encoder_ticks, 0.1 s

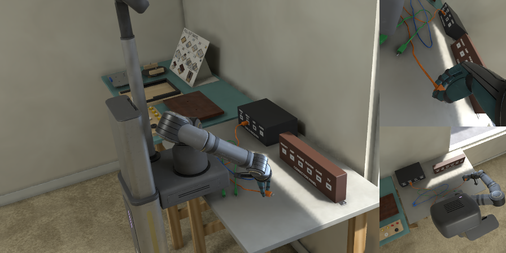R joints 127 55 68 127 -23 43 -91, 260 -209 71, 0 -1 -100, 72 69 0, 13, tips 12 25 105, 21 49 106, 6 53 106. Torso joints 573. Base. Camera -404 -1406 1080, 29 84 -46, 92 -38 -12
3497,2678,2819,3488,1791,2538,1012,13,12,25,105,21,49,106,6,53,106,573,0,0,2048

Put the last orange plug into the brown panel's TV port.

3449,2694,2849,3414,1784,2675,949,0,14,39,101,19,42,103,5,46,103,573,0,0,2048
